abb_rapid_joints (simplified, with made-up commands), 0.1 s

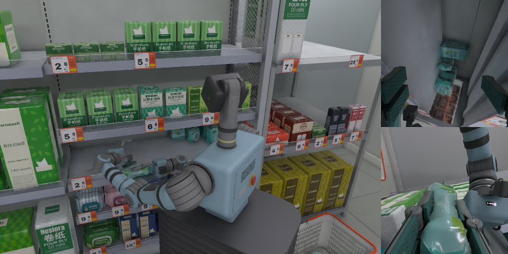R joints 13 3 93 -92 64 27, 474 -20 777, 45 89 5, 15 -12 98, 28. L joints 53 -11 50 63 -73 30, 578 -93 824, 24 -94 -26, 24 -20 95, 98. Torso joints 140. Camera -343 766 1519, 50 -76 -41, -83 -56 1
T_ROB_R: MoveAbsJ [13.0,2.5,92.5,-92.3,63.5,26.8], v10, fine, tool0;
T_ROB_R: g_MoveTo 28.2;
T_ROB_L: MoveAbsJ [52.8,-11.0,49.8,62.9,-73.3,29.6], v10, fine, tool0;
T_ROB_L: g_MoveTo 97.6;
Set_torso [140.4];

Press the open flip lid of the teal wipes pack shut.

T_ROB_R: MoveAbsJ [13.1,2.6,92.7,-92.0,63.3,25.9], v30, fine, tool0;
T_ROB_R: g_MoveTo 20.0;
T_ROB_L: MoveAbsJ [52.6,-10.9,50.7,62.7,-73.7,30.6], v40, fine, tool0;
T_ROB_L: g_MoveTo 100.0;
